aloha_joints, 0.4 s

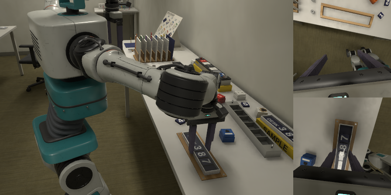R joints 107 81 -125 119 -96 73 -33, 352 -385 23, 0 0 -100, -94 33 0, 51. L joints -16 125 33 124 -55 81 -134, 337 284 244, 0 0 -100, 0 -100 0, 128. Torso joints 388. Base. Camera -151 -855 568, 46 76 -46, 86 -51 0
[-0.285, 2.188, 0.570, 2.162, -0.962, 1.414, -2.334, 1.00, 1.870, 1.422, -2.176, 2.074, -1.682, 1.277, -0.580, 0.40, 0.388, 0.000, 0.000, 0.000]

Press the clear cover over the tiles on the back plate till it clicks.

[-0.291, 2.196, 0.574, 2.157, -0.959, 1.412, -2.334, 1.00, 1.840, 1.411, -2.187, 2.059, -1.697, 1.242, -0.579, 0.32, 0.388, 0.000, 0.000, 0.000]
